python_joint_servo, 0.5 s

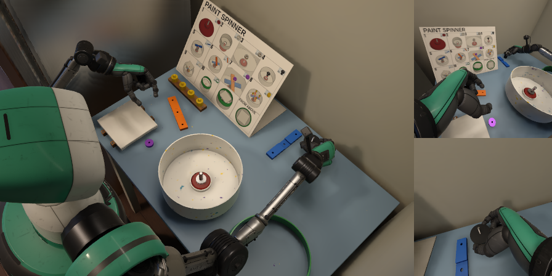R joints 49 13 -16 57 31 -42 48, 748 -181 50, 36 62 -70, 87 -50 1, 33, tips 15 13 124, 15 78 125, 6 44 72, -10 40 63, -21 39 57. L joints -1 38 26 135 78 -84 31, 383 226 193, -5 -64 -76, -100 9 -1, 27, tips 15 -18 124, 15 -76 126, 6 -44 74, -10 -40 66, -21 -39 60. Torso joints 278. Base. Camera 56 -438 1096, 35 40 -85, 76 -65 1
right.servo_j([0.851, 0.232, -0.280, 0.987, 0.533, -0.725, 0.832])
right.gripper.move(0.033)
right.move_thumb(0.015, 0.013, 0.124)
right.move_index(0.015, 0.078, 0.125)
right.move_middle(0.006, 0.044, 0.072)
right.move_ring(-0.010, 0.040, 0.063)
right.move_little(-0.021, 0.039, 0.057)
left.servo_j([-0.025, 0.661, 0.462, 2.349, 1.366, -1.472, 0.550])
left.gripper.move(0.027)
left.move_thumb(0.015, -0.018, 0.124)
left.move_index(0.015, -0.076, 0.126)
left.move_middle(0.006, -0.044, 0.074)
left.move_ring(-0.010, -0.040, 0.066)
left.move_little(-0.021, -0.039, 0.060)
torso.move(0.278)
base.move(0.000, 0.000, 0.000)

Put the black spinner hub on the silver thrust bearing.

right.servo_j([0.860, 0.243, -0.274, 1.044, 0.519, -0.786, 0.860])
right.gripper.move(0.018)
right.move_thumb(0.015, 0.029, 0.122)
right.move_index(0.016, 0.063, 0.123)
right.move_middle(0.006, 0.044, 0.067)
right.move_ring(-0.010, 0.040, 0.059)
right.move_little(-0.021, 0.039, 0.053)
left.gripper.move(0.026)
left.move_ring(-0.010, -0.040, 0.065)
